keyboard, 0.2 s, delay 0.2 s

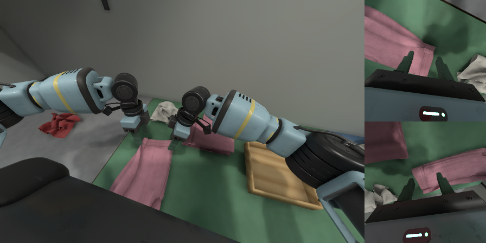R -40 418 264, -40 91 -10, -8 -14 -99, 56. L -162 412 284, 3 99 -16, 14 15 98, 57. Base. Head 17 49. Camera 482, 0 75 66, 100 0 0

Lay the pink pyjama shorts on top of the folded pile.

R> a1
